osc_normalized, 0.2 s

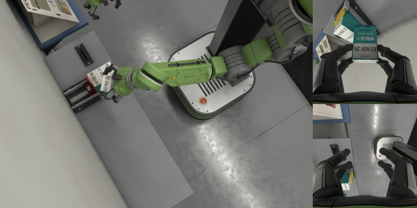R 445 -296 166, -3 0 -100, -100 0 3, 69, tips 18 -43 147, 18 43 147, -18 43 147, -18 -43 147. L 586 -15 199, 48 -42 -77, 66 75 0, 53, tips 19 35 146, 18 -34 146, -18 -34 146, -18 35 146. Base. Camera 603 334 1343, -11 -17 -98, -85 52 0

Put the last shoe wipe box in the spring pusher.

[0.001, -0.002, -0.001, 0.000, 0.000, 0.000, -0.11, 0.000, 0.000, 0.000, 0.000, 0.000, 0.000, 0.000, 0.000, 0.000, 0.000, 0.000, 0.000, 0.007, -0.119, 0.021, -0.003, -0.003, 0.534, 0.40, 0.000, 0.000, 0.000, 0.000, 0.000, 0.000, 0.000, 0.000, 0.000, 0.000, 0.000, 0.000, 0.000, 0.000, 0.000]
